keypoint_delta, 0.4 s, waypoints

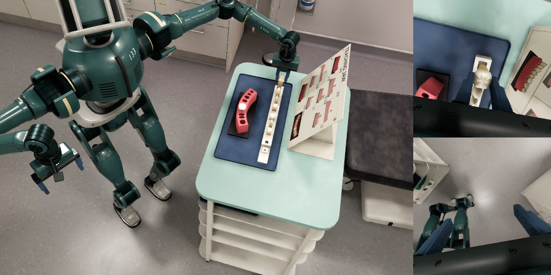R -425 1010 570, 0 100 0, -72 0 -69, 110. L 349 1198 1192, 0 100 0, 96 0 -27, 29. Base. Camera 2122, 1 81 58, 100 -1 0

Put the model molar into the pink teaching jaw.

R500500500 L470439469472501508527501491 B500500500
